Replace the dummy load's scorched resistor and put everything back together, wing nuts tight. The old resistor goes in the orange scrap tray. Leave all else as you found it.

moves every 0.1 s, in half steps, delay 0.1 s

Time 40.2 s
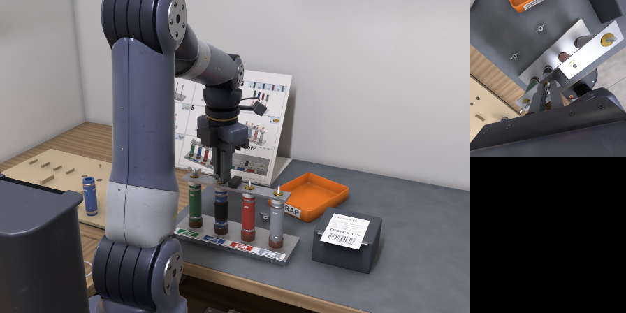C524 R495631506499600500573501432012e470533434

R502500497501390498500
R502500497501390498500
R502500497500390497500
R502500497498416499500
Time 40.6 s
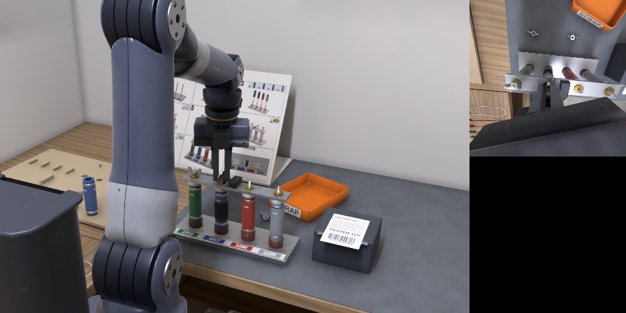C524 R494631506499600500600501507012e470533434

R504500495498460499500
R504500495498490499510
R505500496498500499506
hold
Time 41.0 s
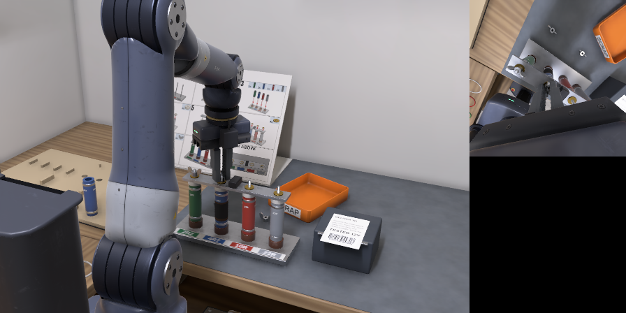C524 R494631506499600500590501544016e470533434

R500498500
R498486499
R500466500
R512462504
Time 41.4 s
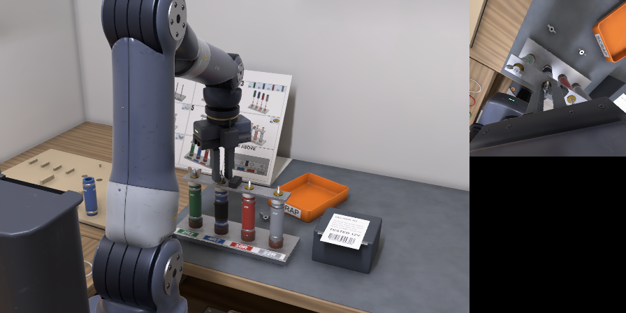C524 R495630506500600499590500543018e470533434

R530476513
R532492514
R517498507
hold
